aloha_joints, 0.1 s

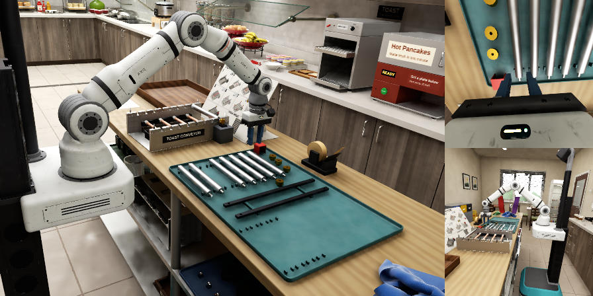R joints -4 49 79 0 51 93, 699 47 79, 0 0 -100, -100 -2 0, 32. Torso joints 582. Base. Camera -152 -1054 635, 50 77 -39, 85 -52 6
[-0.073, 0.861, 1.384, 0.001, 0.894, 1.619, 0.29, 0.582, 0.000, 0.000, 0.000]

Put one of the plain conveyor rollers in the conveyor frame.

[-0.054, 0.867, 1.384, 0.001, 0.890, 1.601, 0.29, 0.582, 0.000, 0.000, 0.000]
